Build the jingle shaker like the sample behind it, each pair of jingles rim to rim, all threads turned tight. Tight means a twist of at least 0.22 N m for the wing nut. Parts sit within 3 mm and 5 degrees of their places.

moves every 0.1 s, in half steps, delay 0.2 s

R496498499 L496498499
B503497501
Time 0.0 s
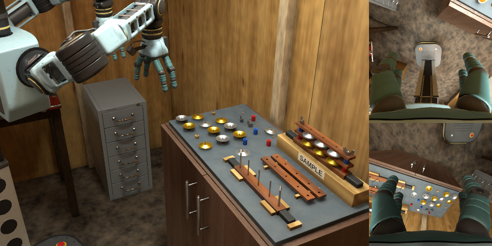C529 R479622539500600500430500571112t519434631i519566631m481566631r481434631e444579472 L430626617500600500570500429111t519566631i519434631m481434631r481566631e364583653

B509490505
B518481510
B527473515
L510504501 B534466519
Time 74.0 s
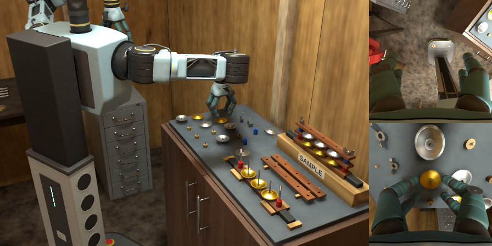C529 R536695621500600500409500459040t518472631i519528631m481528631r481471631e538618548 L431626653500600500581500442111t519566631i519434631m481434631r481566631e359590667

R499512498
hold
hold
hold
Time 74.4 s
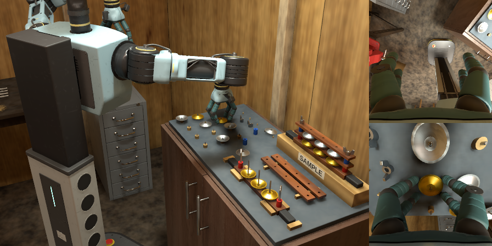C529 R536699621500600500409500459040t518472631i519528631m481528631r481471631e538620548 L431626653500600500581500442111t519566631i519434631m481434631r481566631e359590667

Rt500505500i500495500m500495500r500505500
hold
Rt500505500i500495500r500505500
Rt500505500i500495500m500496500r500505500
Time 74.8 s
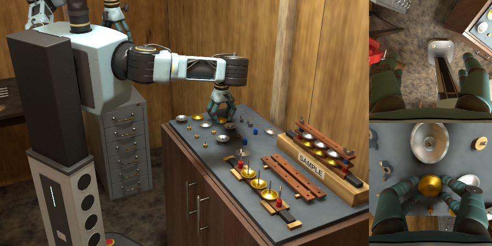C529 R536699621500600500409500459036t518474631i519526631m481526631r481473631e538620548 L431626653500600500581500442111t519566631i519434631m481434631r481566631e359590667

Rt500505500i500495500m500496500r500505500
Rt500503500i500495500m500496500r500505500
Rt500499500i500495500m500496500r500500501
Ri500495500m500496500r500499500
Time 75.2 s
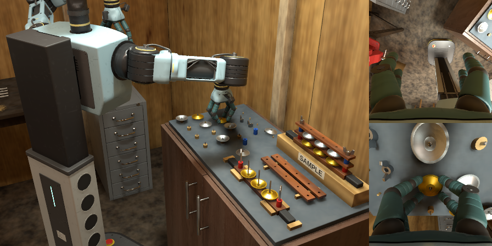C529 R536699621500600500409500459025t518479631i519521631m481522631r481479631e538620548 L431626652500600500581500442111t519566631i519434631m481434631r481566631e359590667

Ri500495500m500496500
Ri500494500m500496500
Ri500494500m500501500
Ri500496500
Rt500504499i500494498m500495499r500506499
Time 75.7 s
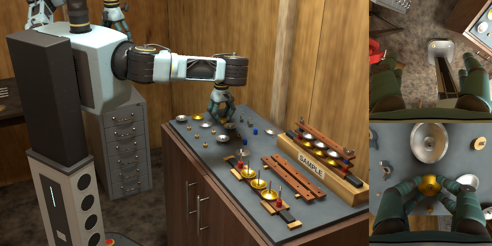C529 R536699621500600500409500459023t518478631i519517632m481518631r481478631e538620548 L431626652500600500581500442111t519566631i519434631m481434631r481566631e359590667

Rt500508498i500489495m500490497r500511497
R500500500t500510497i500485493m500486495r500514495
R500484500
R500462500r500512496
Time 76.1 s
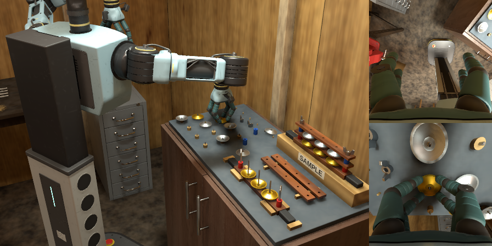C529 R536699621500600500409500459020t518480631i519516632m481517631r481480631e538620548 L431626652500600500581500442111t519566631i519434631m481434631r481566631e359590667

R501424496
R502394486
R505386458e512454447
R512396424e512456423
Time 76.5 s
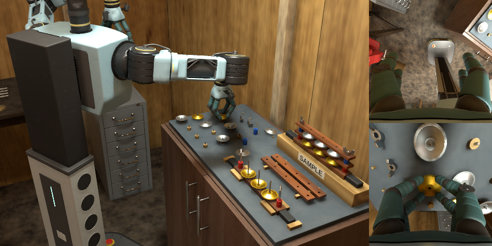C529 R536693621500600500409500459019t519481631i519516631m481516631r481481631e538618547 L431626653500600500581500442111t519566631i519434631m481434631r481566631e359590667

R519430389e506470392
R522464367e496486373
R525488356
R526498352
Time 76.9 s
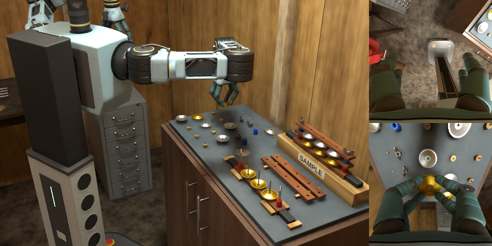C529 R539674607501600501409501459019t519481631i519516631m481516631r481481631e540610527 L431626653500600500581500442111t519566631i519434631m481434631r481566631e359590667

R524500351
R524500351
R524500351
R524500351
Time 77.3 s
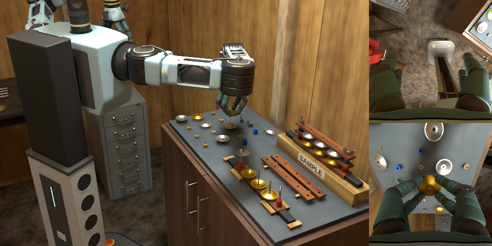C529 R543674584500600501409501459019t519481631i519516631m481516631r481481631e535610508 L431626652500600500581500442111t519566631i519434631m481434631r481566631e359590667

R524500351
R524500351e408496408
R524500351e404498417
R524500351e405498430
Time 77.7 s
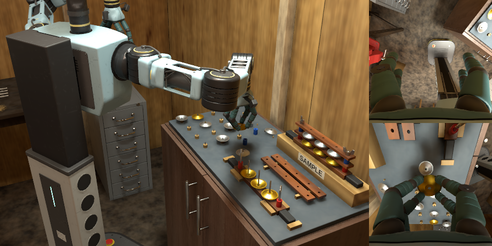C529 R548674555500600501409501459019t519481631i519515631m481516631r481481631e517609482 L431626652500600500581500442111t519566631i519434631m481434631r481566631e359590667

R524500351e408498443
R524500353e417498455
R522504361e428498467
R520512377e444498477
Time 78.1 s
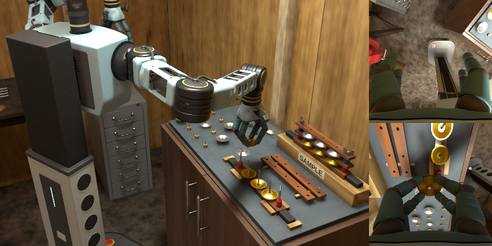C529 R552674533500600501409501459019t519481631i519515631m481516631r481481631e504609473 L431626652500600500581500442111t519566631i519434631m481434631r481566631e359590667

R512524414
R506532452
R501526480
hold
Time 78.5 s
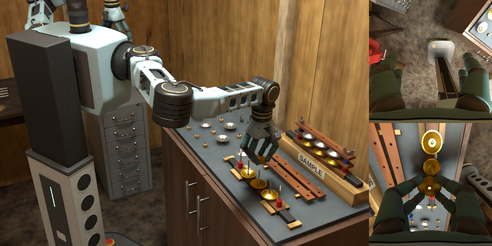C529 R556677510500600501409500459019t519481631i519515631m481516630r481481631e493608468 L431626652500600500581500442111t519566631i519434631m481434631r481566631e359590667

hold
hold
hold
hold
R496500499
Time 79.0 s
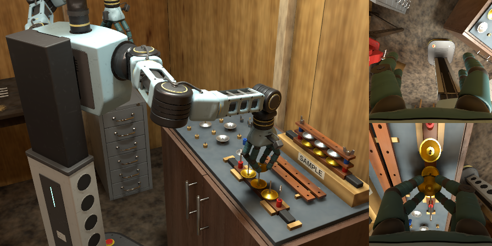C529 R556680509500600500409500459019t519481631i519515631m481516630r481481631e493608468 L431626652500600500581500442111t519566631i519434631m481434631r481566631e359590667

R496504499
R496506499
R496508499
R496510499
R496510499
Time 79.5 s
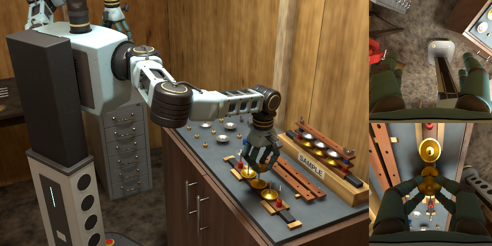C529 R556680509500600500409500459019t519481631i519515631m481516630r481481631e493608468 L431626652500600500581500442111t519566631i519434631m481434631r481566631e359590667

R496510499
R498510499
R498510499
R498510499
